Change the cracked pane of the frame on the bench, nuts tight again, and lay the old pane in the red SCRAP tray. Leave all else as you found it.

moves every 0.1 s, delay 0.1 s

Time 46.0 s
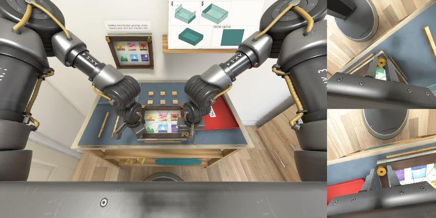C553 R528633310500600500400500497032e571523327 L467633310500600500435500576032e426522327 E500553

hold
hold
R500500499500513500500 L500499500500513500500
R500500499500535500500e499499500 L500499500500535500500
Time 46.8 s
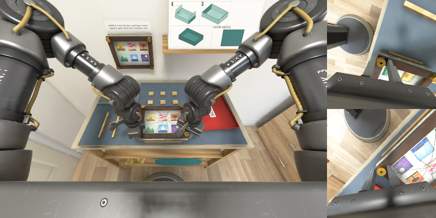C553 R528633310500600500421500561032e571523327 L467633309500600500498500600032e425523327 E500553

R500500500500564500500 L501500500500564500500
R500500500500564500500e500500500 L500500499500564500500e500501500
R500500500500564500500 L500500500500563500500
R500500500500564500500 L500500500501564500500
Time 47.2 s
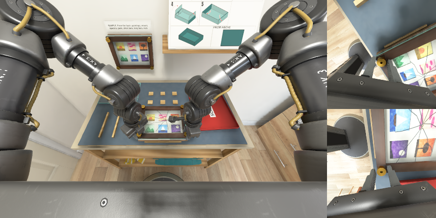C553 R528634310500600500493500600032e572524327 L467633309500600500573500568032e425523327 E500553

R500500499500564500500e499500500 L500500500500564500500e499500500
R500500500500564500500 L500500499500564500500
R500499500500564500500 L500500500500564500500
R500500500500564500500e499499500 L500500499500564500500e499500500
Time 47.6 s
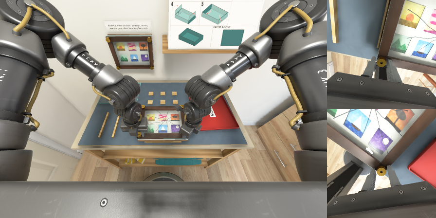C553 R528634310500600500570500572032e571523327 L467633309500600500600500491032e425523327 E500553

R500500500500563500500 L500500500500563500500
R500500500500563500500 L500500500500564500500
R500500500500564500500e498499500 L500500500500564500500e499499500
R500500500500564500500 L499500500500564500500
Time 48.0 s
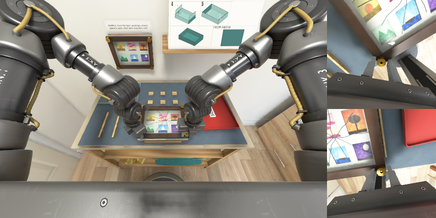C553 R528633310499600500599501486032e572523327 L467633309500600500552500414032e424523327 E500553

R500500500500564500500 L499499500500563500500
R500499499500564500500 L500500499500563500500e500500500
R500500499500564500500 L500500500500564500500
R500500500500564500500e497498500 L500500500500565500500e502498500
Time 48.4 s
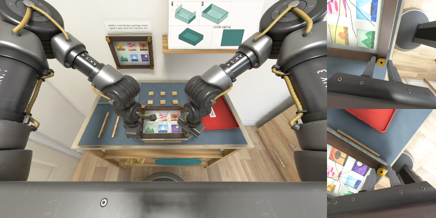C553 R528633310500600501556501417032e571523327 L467633309500600500471500404032e425523327 E500553

R500500500499563500500 L500499500500564500500
R500499500499564500500 L500500500500564500500
R500500499499564500500e500500500 L500500500500564500500e501501499
R500500500500564500500 L500500500500563500500
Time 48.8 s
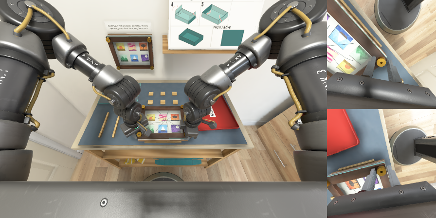C553 R528634310500600500476500403032e571524327 L467633309500600500409500458032e425524327 E500553

R500500500500551500500 L500500500500551500500
R500500500500529500500 L500500499500529500500
R500500500500510500500
hold
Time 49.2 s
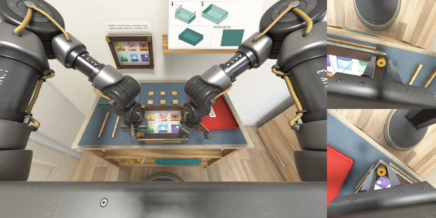C553 R528633310500600500435500424032e571524327 L467633309500600500400500503032e424524327 E500553

R500500500500500500468 L500500500500500500468
hold
hold
hold
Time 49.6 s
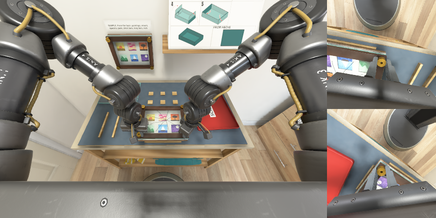C553 R528633310500600500435500424022e571524327 L467633309500600500400500503022e424524327 E500553

hold
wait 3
R500500500500477500500 L500500500500477501500e503497500
R500500500500453500500 L500500500500453500500
R500500500500437500500e497497499 L500500500500438500500e501498500
